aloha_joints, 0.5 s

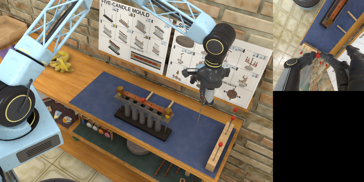R joints -22 56 -74 98 -118 -73 58, 717 -260 339, 5 4 -100, 57 82 6, 9, tips 0 -18 175, 30 96 176, 0 14 177, -30 95 176. Torso joints 594. Camera 79 -702 1078, 42 58 -70, 82 -57 1
[-0.385, 0.986, -1.286, 1.706, -2.065, -1.266, 1.017, 0.06, 0.000, -0.018, 0.175, 0.030, 0.096, 0.176, 0.000, 0.014, 0.177, -0.030, 0.095, 0.176, 0.594]

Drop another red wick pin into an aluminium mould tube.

[-0.660, 0.896, -1.438, 1.891, -2.121, -1.285, 1.173, 0.00, 0.000, 0.003, 0.165, 0.030, 0.094, 0.177, 0.000, -0.019, 0.160, -0.030, 0.094, 0.176, 0.593]
